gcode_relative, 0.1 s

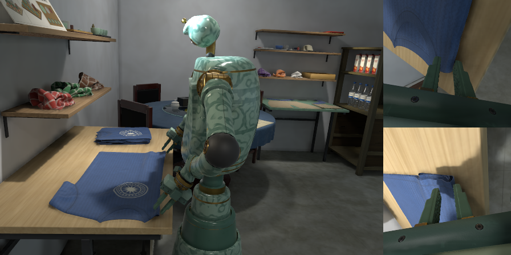R 232 -341 835, 60 1 -80, -80 0 -60, 22. L 230 287 830, 59 0 -80, -80 -1 -59, 22. Base. Camera 186 1241 1397, -6 -96 -26, -100 5 5

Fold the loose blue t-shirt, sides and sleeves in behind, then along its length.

T1 G91 G1 X-4.7 Y0.6 Z6.0
T2 G91 G1 X-4.3 Y-0.6 Z7.1
